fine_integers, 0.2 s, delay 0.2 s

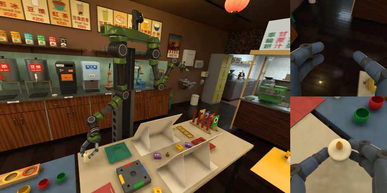R 248 -583 77, 38 -66 -64, -86 -51 2, 28, tips 0 -22 144, 12 23 146, -12 23 147. L 264 682 571, 9 82 -56, 99 -11 0, 50, tips 0 34 146, 12 -33 147, -12 -33 147. Base. Camera 929 -825 722, -62 72 -31, 74 67 7
24766,-58284,7689,21885,-12323,10091,2751,0,-2166,14419,1151,2254,14639,-1152,2336,14652,26378,68230,57051,-17345,-15589,-9169,4971,0,3382,14561,1151,-3300,14652,-1152,-3300,14652,0,0,0

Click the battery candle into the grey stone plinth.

27396,-57353,9452,22601,-11430,10426,1253,0,749,13020,1152,-240,13659,-1151,-259,13666,26375,68228,57056,-17344,-15594,-9173,5022,0,3378,14535,1151,-3387,14652,-1152,-3388,14652,0,-1,0
